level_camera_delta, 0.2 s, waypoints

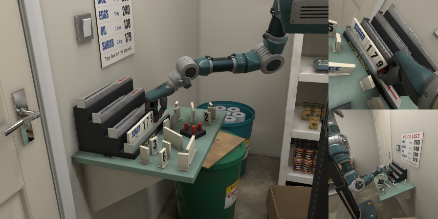R -57 476 1100, -14 99 0, -98 -14 -13, 0, tips 17 39 122, 15 62 127, 6 45 63, -10 43 56, -22 42 51. Base. Camera 1331, -1 37 93, 100 4 0

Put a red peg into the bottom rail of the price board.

R500502500500500500500t500499500i500501500m500500500r500499500l500500500 B500500500
